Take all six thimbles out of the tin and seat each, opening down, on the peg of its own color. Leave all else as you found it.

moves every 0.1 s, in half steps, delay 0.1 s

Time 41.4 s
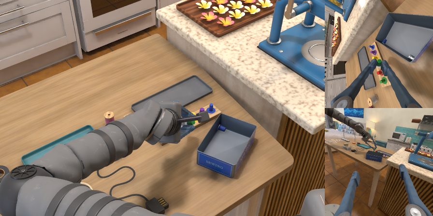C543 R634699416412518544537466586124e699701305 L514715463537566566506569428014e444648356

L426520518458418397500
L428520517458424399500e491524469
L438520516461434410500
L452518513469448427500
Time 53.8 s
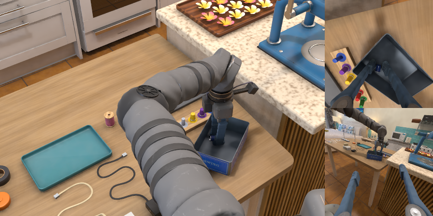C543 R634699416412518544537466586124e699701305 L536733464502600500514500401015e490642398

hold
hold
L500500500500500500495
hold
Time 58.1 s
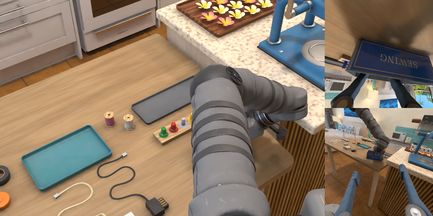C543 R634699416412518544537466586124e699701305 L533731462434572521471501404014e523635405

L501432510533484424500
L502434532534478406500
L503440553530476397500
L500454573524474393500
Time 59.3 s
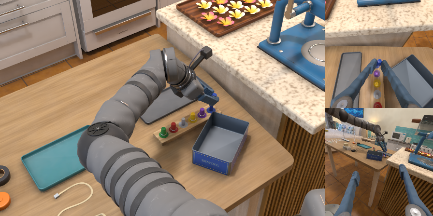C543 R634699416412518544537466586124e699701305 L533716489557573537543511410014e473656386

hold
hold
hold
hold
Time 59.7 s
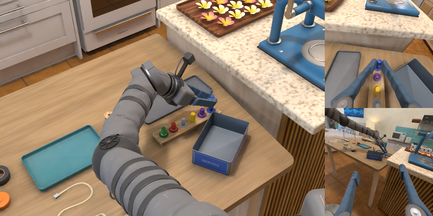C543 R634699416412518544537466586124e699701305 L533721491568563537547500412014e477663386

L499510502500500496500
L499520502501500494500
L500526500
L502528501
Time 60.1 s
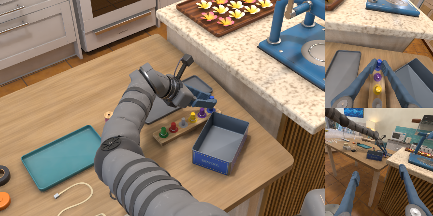C543 R634699416412518544537466586124e699701305 L533722491570561537547499412014e478664386

L502528501501500498500
L500532500
L500526500
hold
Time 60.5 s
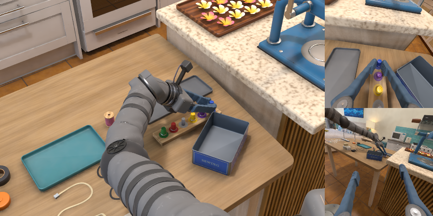C543 R634699416412518544537466586124e699701305 L533727491571561537547499412014e481667386

hold
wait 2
L498500499500500500510
L498500499500500500509
hold
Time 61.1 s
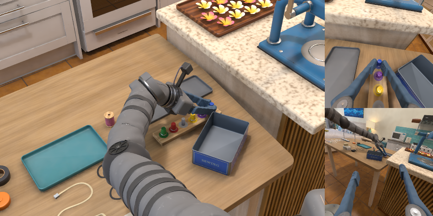C543 R634699416412518544537466586124e699701305 L533728491570560537547499412014e481668387

L500500500
hold
hold
hold
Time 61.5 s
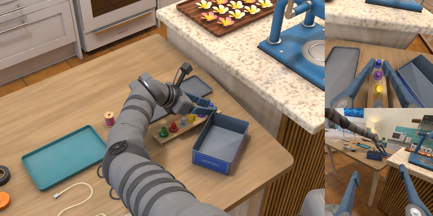C543 R634699416412518544537466586124e699701305 L533728491570560537547499412023e481668386

hold
L501484498483488504500
L500466493467472508500
L498448480450456512500
L497444467444446515500
L496446453441438516500
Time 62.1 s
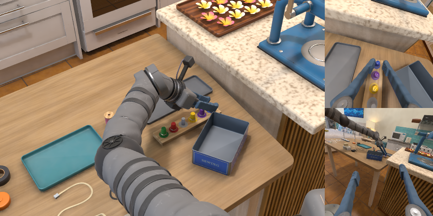C543 R634699416412518544537466586124e699701305 L533724490564568536557489419023e477662386

L493454439442428518500e461414499
L491462427443422521500
L490470417443412524500
L492474410446404528489
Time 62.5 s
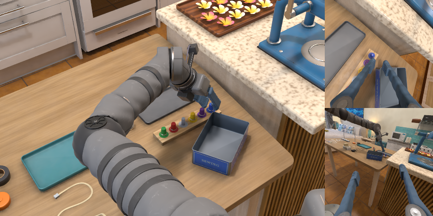C543 R634699416412518544537466586124e699701305 L532716481543584532584475453023e469648386

L489480407452396532500
L490482405459390536500
L488488406467388538500
L486494407475386541500
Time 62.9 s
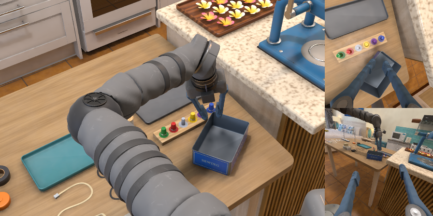C543 R634699416412518544537466586124e699701305 L531712466513597522598484512016e470635388

L483504410484386544500
L480514415492390547500
L481528432500404547500
L482538454504422540500
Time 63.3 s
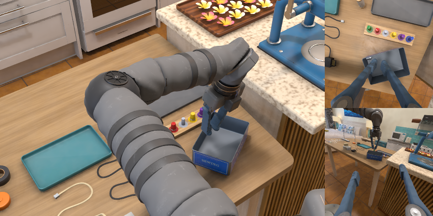C543 R634699416412518544537466586124e699701305 L528712451480597510572508569012e479628394

L488534474502448527500
hold
hold
hold
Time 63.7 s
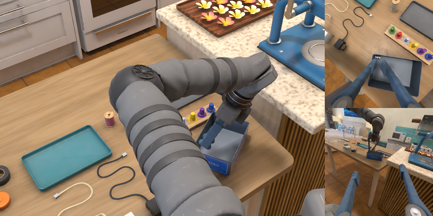C543 R634699416412518544537466586124e699701305 L526717445461592501541517590012e488630398

hold
L494514506498500496500
L487530511496498488500
L484546511489494472500
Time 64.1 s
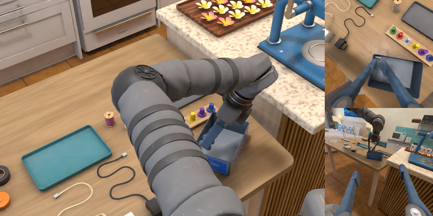C543 R634699416412518544537466586124e699701305 L526718445461592500540517590012e489630398

L489554507483492459500
L494550501482490456500
L497542501485492460500
L498532499490494470500
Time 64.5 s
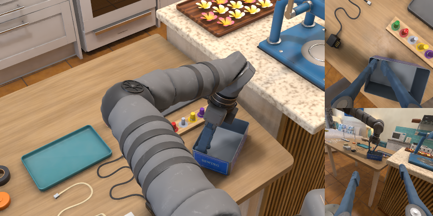C543 R634699416412518544537466586124e699701305 L524726447478597491540518590012e483638395

L500524500493498481500
hold
hold
L501504498501500498500
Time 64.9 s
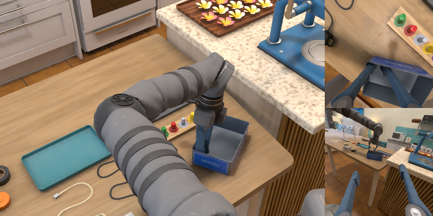C543 R634699416412518544537466586124e699701305 L523730447491599485540517590012e480643393

hold
hold
hold
hold
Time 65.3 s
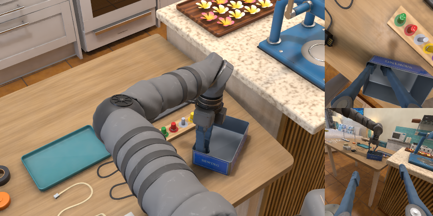C543 R634699416412518544537466586124e699701305 L524730447492599486540516590012e479643393

L507506497
L514506492
L521508489
L523508489
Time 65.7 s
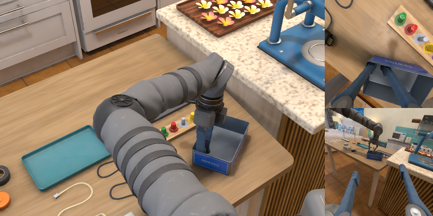C543 R634699416412518544537466586124e699701305 L524730446492599486540516590012e479643393

L517500492
L509492496
L490490505
L474492512
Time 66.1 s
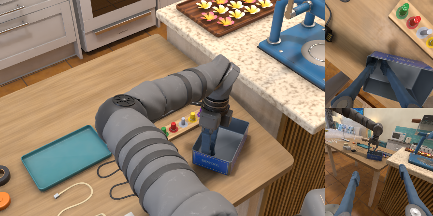C543 R634699416412518544537466586124e699701305 L527730445492599486540517590012e480643394

L472504511
L484510507
L501510498
L513506494
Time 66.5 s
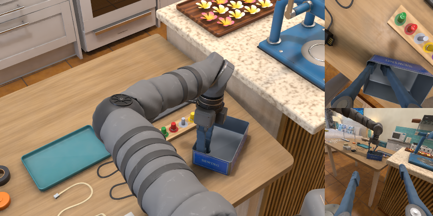C543 R634699416412518544537466586124e699701305 L524730446492599486540516590012e479643393

L522506490
L526506488
L528508489
L529508487
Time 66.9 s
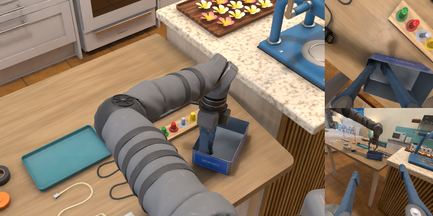C543 R634699416412518544537466586124e699701305 L526730445492599486540516590012e480643393

L522502490
L509492496
L480490509
L460492520
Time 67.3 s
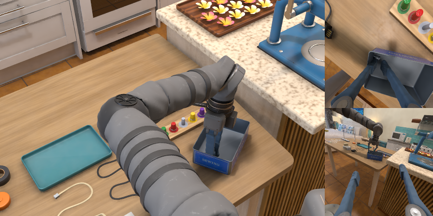C543 R634699416412518544537466586124e699701305 L530730444492599486540517590012e481644394

L458502519
L475510510
L500510500
L516506493
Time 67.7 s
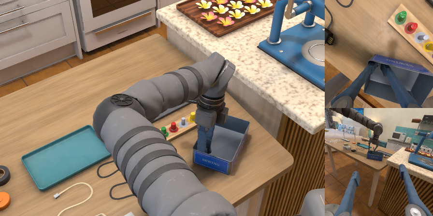C543 R634699416412518544537466586124e699701305 L524730446492599485540516590012e479643393

L526504488
L532506487
L532504487
L533506485
